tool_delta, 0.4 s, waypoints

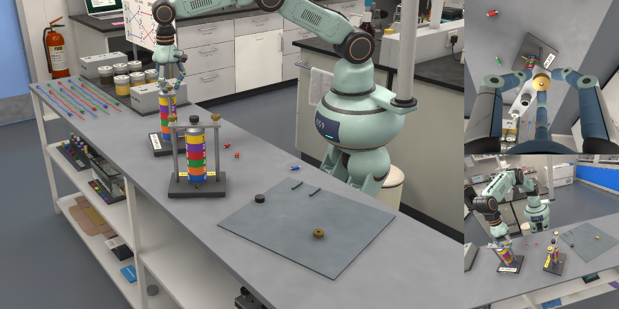R -228 529 1626, -1 100 0, -96 -1 -27, 36, tips 0 -26 146, 23 13 147, -22 13 146. Base. Camera 783, -1 44 90, 100 2 0

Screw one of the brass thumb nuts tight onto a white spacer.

R500500500500499448475t500508500i492495500m506497500 B500500500
